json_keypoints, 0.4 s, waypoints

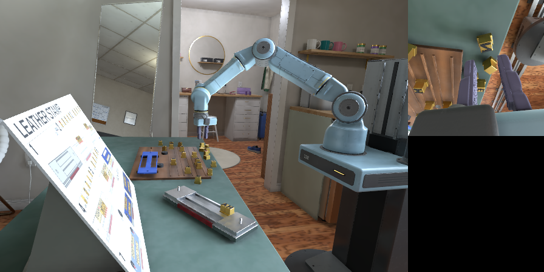R 572 -313 55, -1 0 -100, -96 -28 1, 25. Base. Camera 843 825 312, -24 -95 -21, -97 24 4
{"arm": {"points": [573.1, -313.9, 175.5, 593.2, -307.2, 55.2, 550.2, -319.7, 55.7]}, "base": [0.0, 0.0, 0.000]}

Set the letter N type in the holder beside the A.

{"arm": {"points": [571.3, -322.7, 146.5, 591.6, -316.2, 26.3, 548.6, -329.1, 26.8]}}
